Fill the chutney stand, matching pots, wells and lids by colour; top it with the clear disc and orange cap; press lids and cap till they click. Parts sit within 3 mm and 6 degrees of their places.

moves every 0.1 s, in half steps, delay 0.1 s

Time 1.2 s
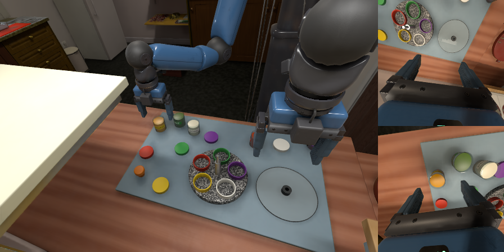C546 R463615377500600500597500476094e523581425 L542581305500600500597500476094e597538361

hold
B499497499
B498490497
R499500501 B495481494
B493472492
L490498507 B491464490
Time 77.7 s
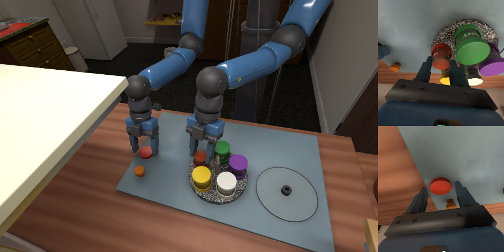C546 R451633350491594467596500472068e497580438 L500621333482594471586500448043e574568400

hold
hold
R500502500500500500473 L500502500501500499514
L500500500
hold
hold
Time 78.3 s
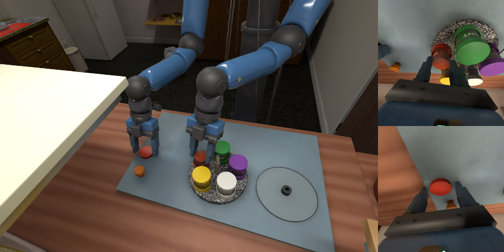C546 R451633350491594467596500472068e497580438 L500621333482594471586500448044e573568400

hold
L501496501
L501484501
L500468500
L500440500
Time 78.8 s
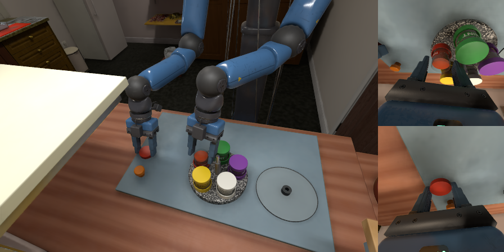C546 R451633350491594467596500472050e497580438 L500620333483594471586500448057e574568400

R501494501 L506422500500500500491
R503482500 L522428490
R510470498500502500500 L543448482
R532454488500506500500 L566478473
R555444480500510500500 L584502465
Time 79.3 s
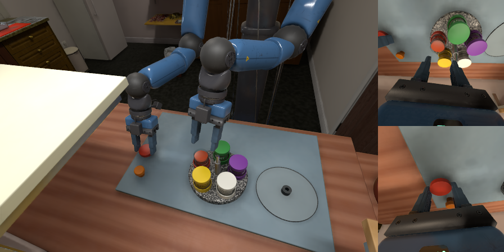C546 R452630350490594467596500471050e498580438 L505602331482594471585500448048e575568398

R575446473500514500500 L596516462
R586454469500518500500 L597518460
R592464469500518500500 L597518460
R593470468500518500500 L594518461
R593474468500518500500 L594518461
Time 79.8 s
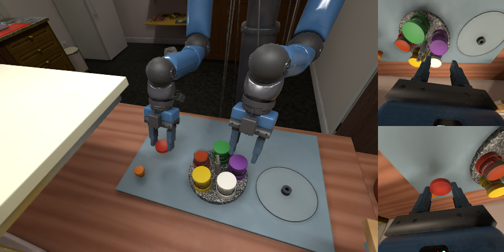C546 R473616343485594469591500458050e505580435 L531606321482594471585500448048e588574398

R592476466501518499500 L593518462
R582480468501516499500 L589526464
R569486476500514500500 L576536469
R549496484499510499500 L549550482
R526500491499506499500 L521556492
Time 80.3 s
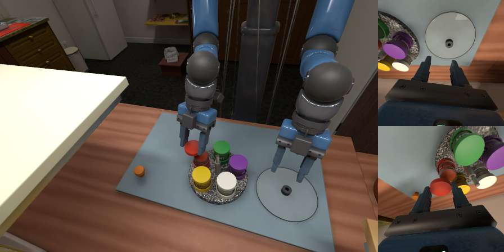C546 R497611334480594472583501444050e512577428 L555613311482594471585500448048e599577397

R511500497 L506546500
L500528500
L500514500
hold
hold
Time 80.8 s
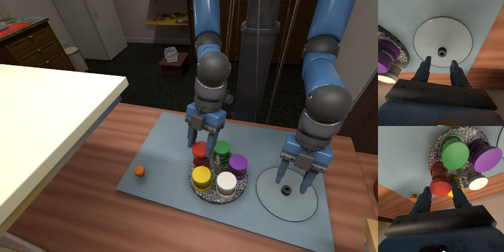C546 R500611333480594472581500441050e514576426 L558623309482594471586500448048e601578399

hold
R499510501
R497522500
R499524499
R500522500
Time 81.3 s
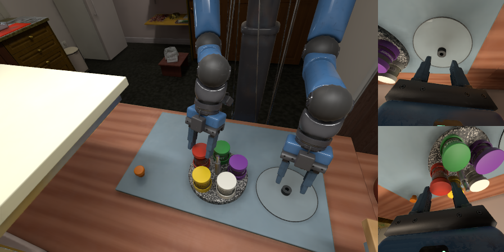C546 R500613333480594472581500441050e514577427 L558623309482594471586500448048e601578399

R501518501
R500512500500500500513
hold
hold
hold
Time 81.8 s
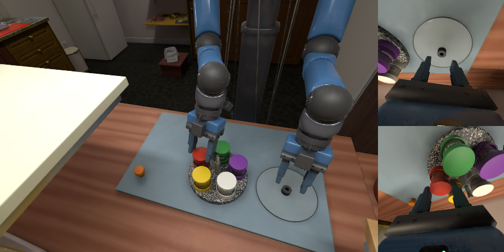C546 R500617333480594472581500441050e514577428 L558623309482594471586500448048e601578399

hold
R500500500
R500496500
R497484495
R492472491
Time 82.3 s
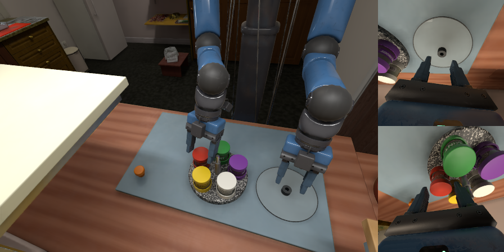C546 R500617333480594473581500441063e513577427 L558623309482594471586500448048e601578399

R494478492
hold
hold
R500500500500500500468
hold
hold
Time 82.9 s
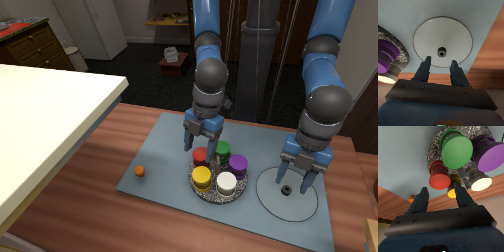C546 R499614331480594472581500441063e513576425 L558623309482594471586500448048e601578399

hold
hold
hold
hold
hold
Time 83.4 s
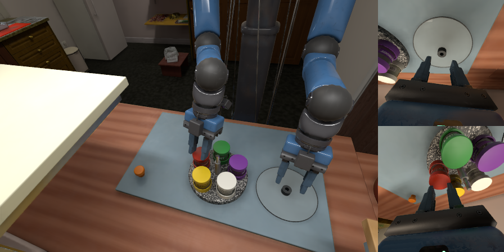C546 R499614331480594472581500441031e513576425 L558623309482594471586500448048e601578399

R501500501
R501508501
R500518500
R500522500
R499528501
R499536501 L499502499
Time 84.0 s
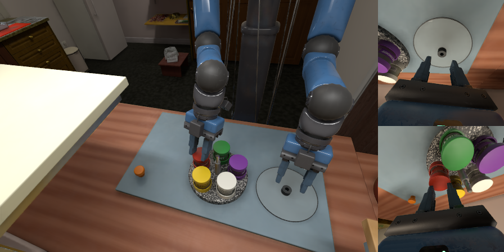C546 R499615331480594472581500441031e513576426 L558623310482594471586500448048e601578399

R499544501
R499546501
hold
hold
R499532501
R499518501
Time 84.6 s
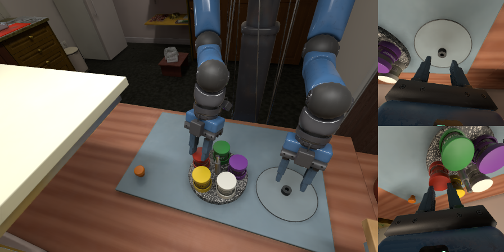C546 R499615331479593471581500441031e513576426 L559623310482594471586500448048e601578399

R499504501
R500494500501500499532
R500492500500500500500
hold
hold
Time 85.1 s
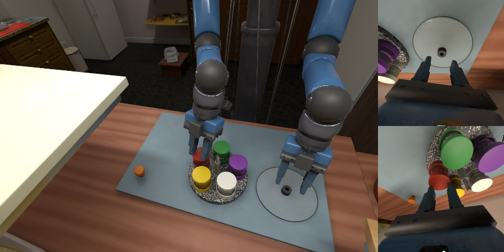C546 R499614331480594473581500441036e513576425 L558623309482594471586500448048e601578399

hold
hold
R500502500
R505514507
R508526512500500500477
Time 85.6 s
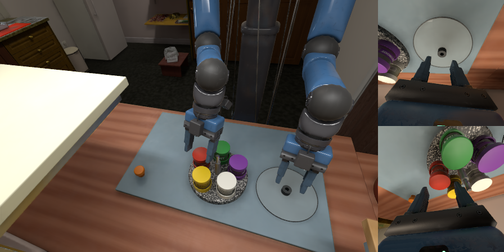C546 R499614331480594472581500441063e513576426 L558623309482594471586500448048e601578399

R506520511
R502506504
R500502500 L500510500
L500524500
L500532500
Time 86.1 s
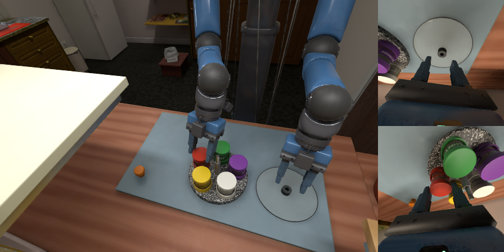C546 R500618333480594472581500441051e514577428 L558624309482594471586500448048e601578399

R500500500 L500534500
R500494500 L500528500
R500490500 L500516500
R500490500
hold
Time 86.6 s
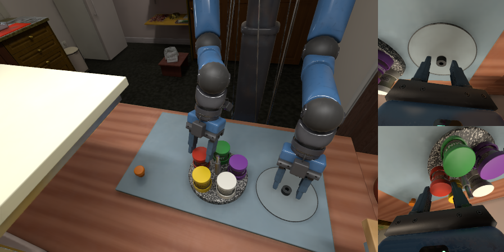C546 R500617333480594473581500441050e514577428 L558632309482594471586500448048e601578399

hold
hold
R500504500 L500502500500500500466
R500510500500500500513
R500510500
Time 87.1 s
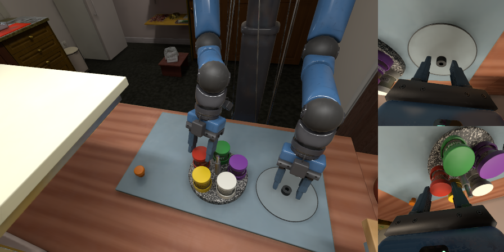C546 R500617333480594473581500441050e514577428 L558632309482594471586500448048e601578399

L500500500
R500504500
hold
R500500500
R500496500
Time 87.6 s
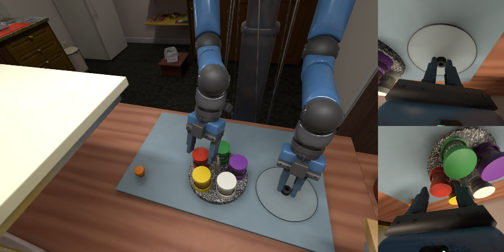C546 R500618333480594473581500441063e514577428 L558632309482594471585500448023e601578399

R500484500 L501498501
R497468500 L500494500
R479452500500496500500 L500484500
R459448498500492500490 L499468501
R432472495500488500500 L492444503
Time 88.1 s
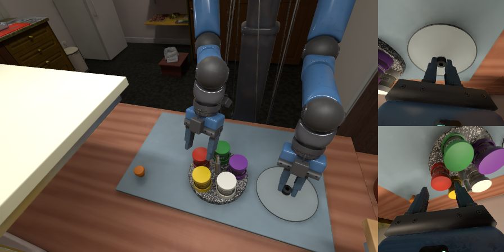C546 R498612333480594472582500442063e513577427 L558631309482594471586500448023e601578399

R406500494500486500500 L485424505500502500500
R396520493500484500500 L471414509500504500500
R395528492500482500500 L455414514500506500500
R398534492500482500500 L439426521500508500500
R402532493499484501500 L424442526500510500500
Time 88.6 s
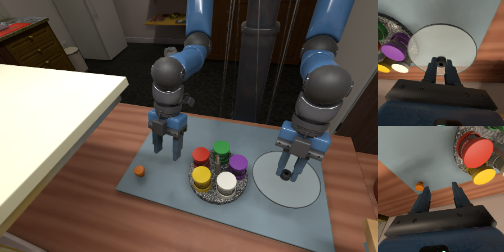C546 R473612331485594470589500455053e503574424 L552611311482594471584500446023e598576397

R410530495499484501500 L414462528500512500500
R426528496500486500500 L408478531501514501500
R452524497500492500500 L407488532501514501500
R474516499 L408492531500512500500
R490508499 L419494527500512500500
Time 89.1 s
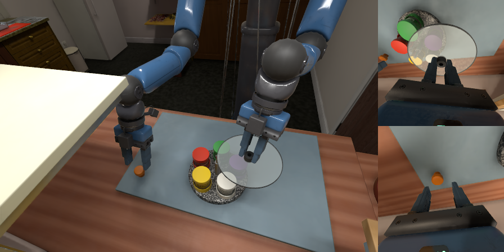C546 R451621329489594468594500467053e492570420 L528601319478594474577500437023e587572395

L435496522499510501500
R501498501 L456500517499506501500
L475504510
L490504505501502501500
hold
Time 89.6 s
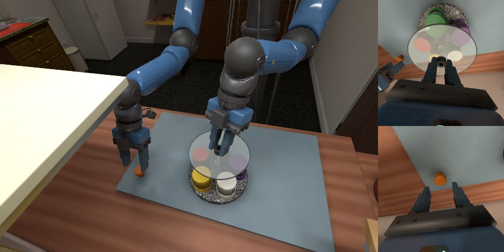C546 R450622329489594468594500467053e491569420 L512601325477594475573500431023e579568395

R500500500500498500500
hold
hold
R501510501 L500508500
R501522501 L500516500
